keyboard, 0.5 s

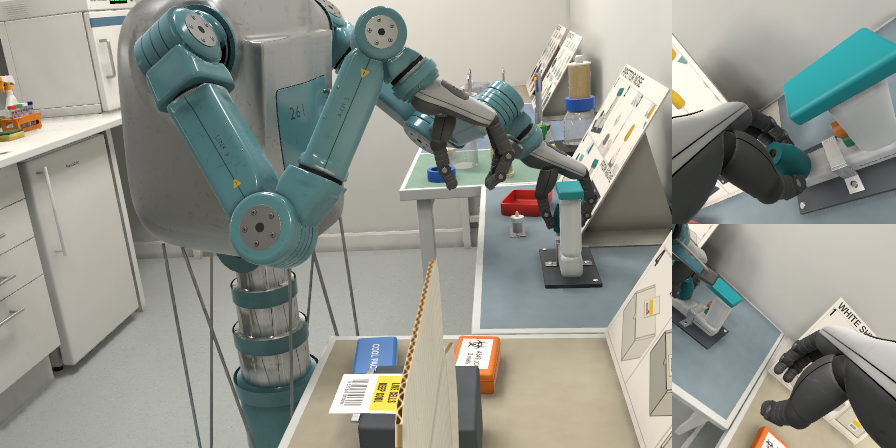R 154 238 940, 0 100 0, 98 0 -22, 35, tips 15 22 124, 24 72 125, 6 72 125. L 341 380 1156, -1 100 0, -100 -1 -8, 31, tips 15 -24 124, 24 -71 125, 7 -69 125. Base. Camera 450, -3 29 96, 99 11 0

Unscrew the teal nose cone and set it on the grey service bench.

L> r1 q12 z3 thumb -1 19 5 index 1 -8 2 middle 1 -12 4
